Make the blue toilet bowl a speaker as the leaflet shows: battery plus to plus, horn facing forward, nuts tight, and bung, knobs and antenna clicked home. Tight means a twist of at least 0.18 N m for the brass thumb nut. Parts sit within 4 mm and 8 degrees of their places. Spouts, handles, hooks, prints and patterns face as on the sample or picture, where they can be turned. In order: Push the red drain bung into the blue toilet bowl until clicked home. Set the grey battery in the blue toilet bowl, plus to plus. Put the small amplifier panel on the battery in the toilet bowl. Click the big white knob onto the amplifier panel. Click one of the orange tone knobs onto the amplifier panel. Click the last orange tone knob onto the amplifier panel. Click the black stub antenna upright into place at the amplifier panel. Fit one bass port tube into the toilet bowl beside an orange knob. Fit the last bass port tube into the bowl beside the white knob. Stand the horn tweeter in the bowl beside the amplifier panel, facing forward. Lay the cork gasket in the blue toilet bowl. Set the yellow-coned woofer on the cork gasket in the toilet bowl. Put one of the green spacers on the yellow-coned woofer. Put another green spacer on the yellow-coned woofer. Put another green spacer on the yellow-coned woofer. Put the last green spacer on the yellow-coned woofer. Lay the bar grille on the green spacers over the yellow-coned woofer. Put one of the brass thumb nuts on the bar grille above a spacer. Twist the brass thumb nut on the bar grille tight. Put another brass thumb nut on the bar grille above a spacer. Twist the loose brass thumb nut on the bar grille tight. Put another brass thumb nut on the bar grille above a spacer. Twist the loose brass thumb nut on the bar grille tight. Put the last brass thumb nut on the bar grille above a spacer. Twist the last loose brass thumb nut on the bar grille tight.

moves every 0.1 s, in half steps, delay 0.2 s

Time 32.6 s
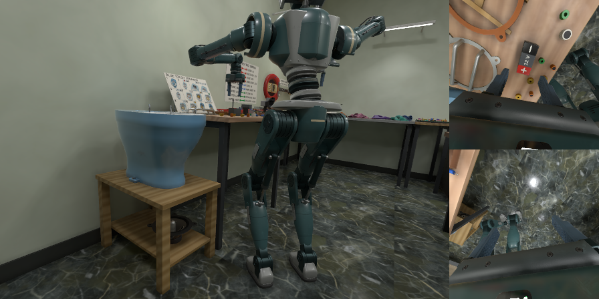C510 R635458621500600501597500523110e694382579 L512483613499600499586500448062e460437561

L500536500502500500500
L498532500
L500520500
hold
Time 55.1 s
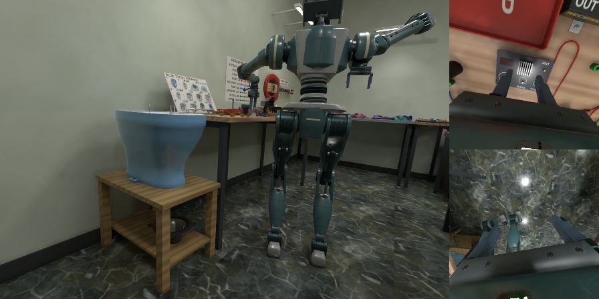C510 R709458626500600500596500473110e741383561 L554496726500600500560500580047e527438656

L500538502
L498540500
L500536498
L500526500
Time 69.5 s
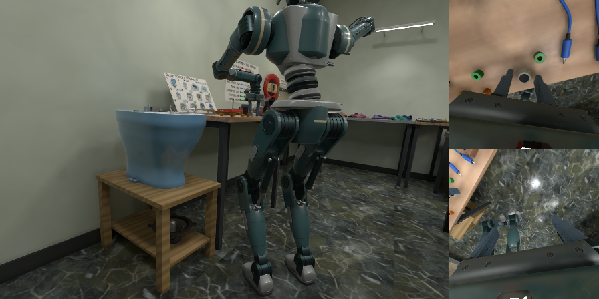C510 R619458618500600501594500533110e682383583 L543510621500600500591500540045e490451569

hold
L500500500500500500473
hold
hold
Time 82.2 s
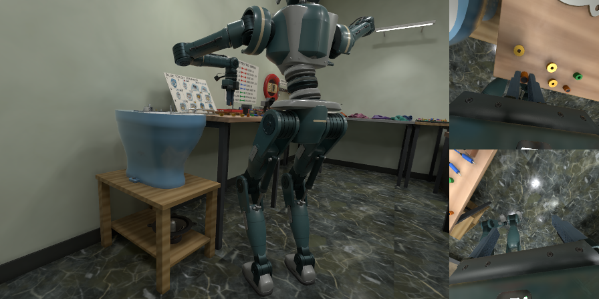C510 R619458618500600501594500533110e682382583 L500492572500600501552499585017e445439518

L397480483500486502500
L397490483500486502500
L397498485500486500500
L397500485500488500500
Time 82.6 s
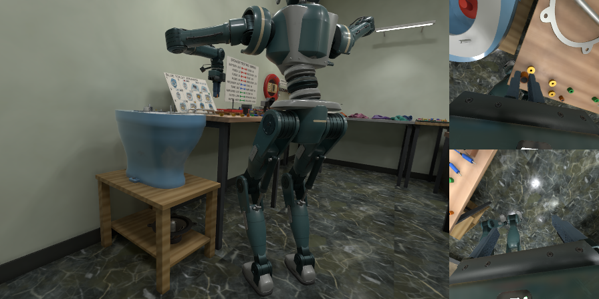C510 R619458618500600501594500533110e682382583 L479485569500600501543499590017e442430502

L395500483500488502500
L395502483500488502500
L395502483500488500500
L397500483500488500500
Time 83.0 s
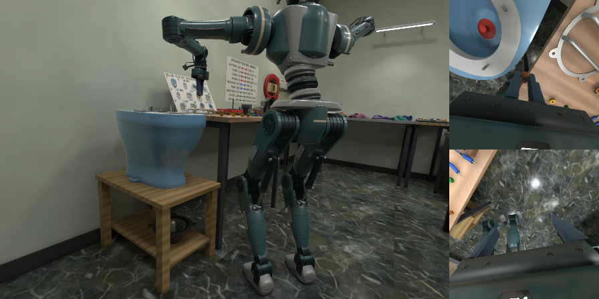C510 R619458618500600501594500533110e682382583 L456485565500600500534500594017e443425491

L397500483500488502500
L395502485500488502500
L397504485500486500500
L397506485500486500500
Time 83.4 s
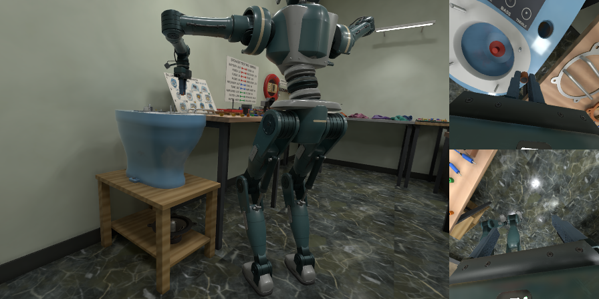C510 R619458618500600501594500533110e682382583 L434485562500600500526500597017e443423488

L399512483500486502500
L405518486500488502500
L429526489500490502500
L454536493500492502500e497506518
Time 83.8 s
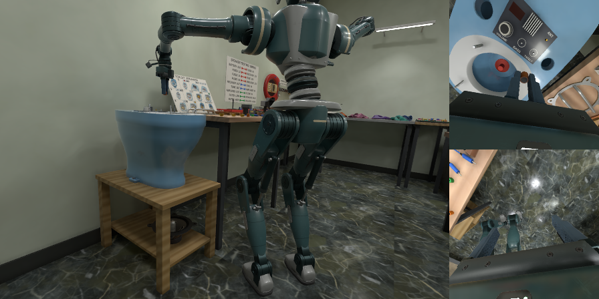C510 R619458618500600501594500533110e682382583 L411487558500600500515500599017e443425491

L480540499
L494536502
L502536500
L502530500
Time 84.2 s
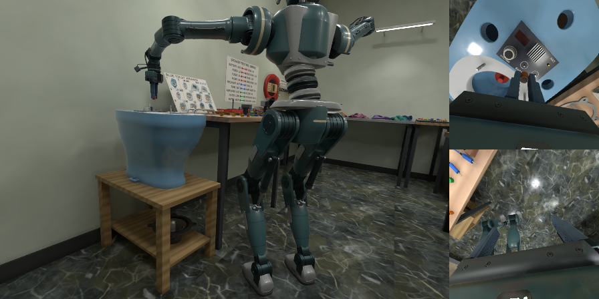C510 R619458618500600501594500533110e682383583 L403494557500600501511499599017e442427495

L500518500
hold
hold
hold
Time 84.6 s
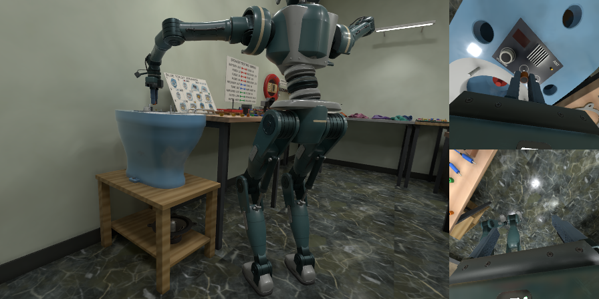C510 R619458618500600501594500533110e682382583 L403499557499600501511500599017e442428495

hold
L502512500
L502524500
L502528500
L500526500500500498500
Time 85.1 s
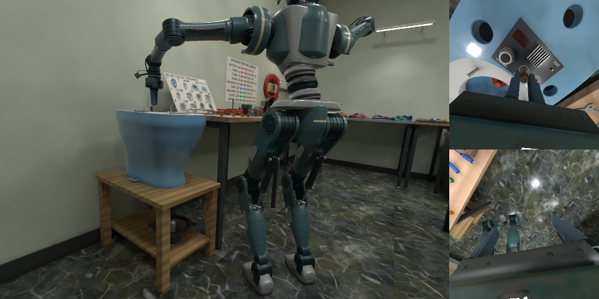C510 R619458618500600501594500533110e682382583 L403503557500600500511500599017e442429496

L500522500
L500520500
L500518500
L500520500
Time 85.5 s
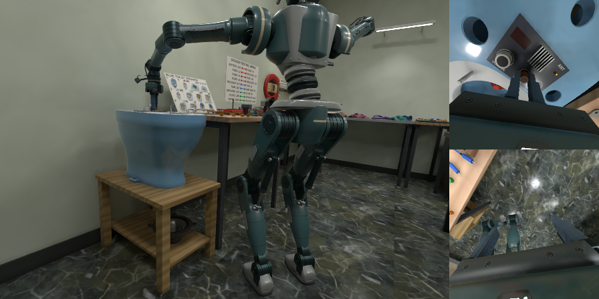C510 R619458618500600501594500533110e682382583 L403507557500600500511500599017e443431497

L502524500
L502530500
L500530500
hold
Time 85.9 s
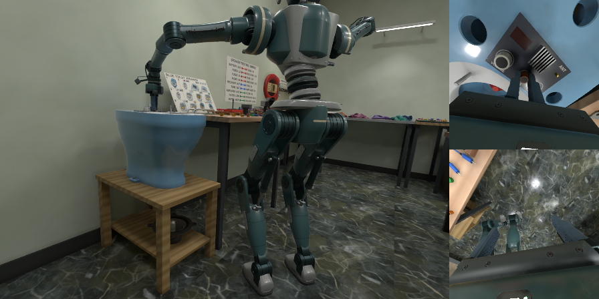C510 R620458618500600501594500533110e682382583 L403507557500600501511499599017e443431497

L500518500
L500508500
L500506500
hold
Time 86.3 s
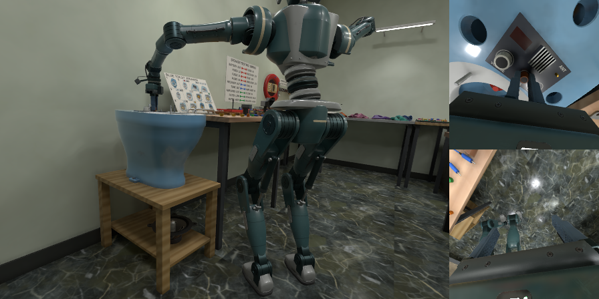C510 R619458618500600501594500533110e682383583 L403507557500600501511499599017e443431497

hold
L500504500500500500511
hold
L500502500
hold
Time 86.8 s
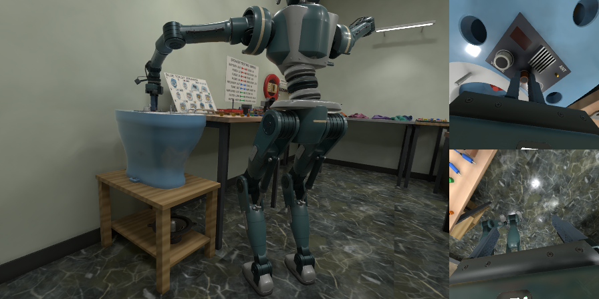C510 R619458618500600501594500533110e682383583 L403508557500600501511499599025e443431497

hold
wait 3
L500480500
L502460500
L508434503
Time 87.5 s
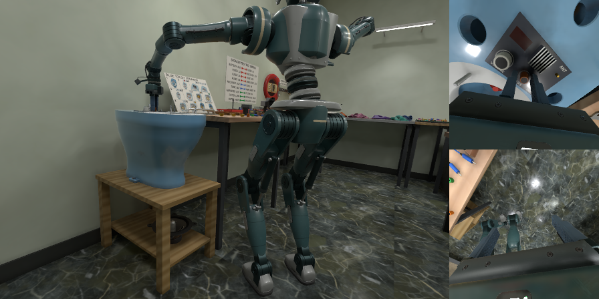C510 R619458618500600501594500533110e682382583 L403505557500600501511499599028e443431497

L522418507498500500508
L549424517
L577442525
L594462530
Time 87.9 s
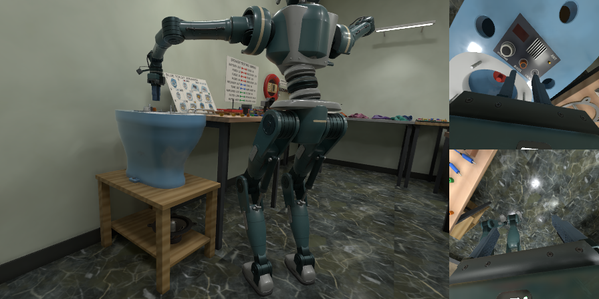C510 R619458618500600501594500533110e682382583 L409491559500600500511500599036e443426493

L600478531
L604490533
L606496533
L604500533
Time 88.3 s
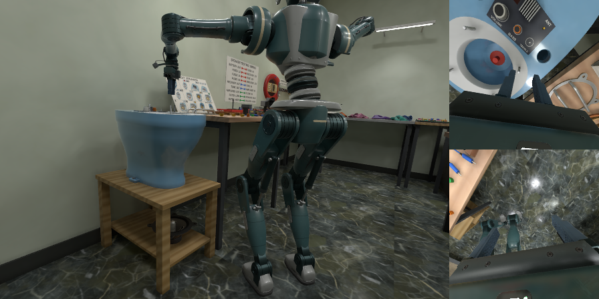C510 R619458618500600501594500533110e682382583 L430485565500600500511500599036e443425492

L604500533e496508530
L606500535
L604500535
L604502533
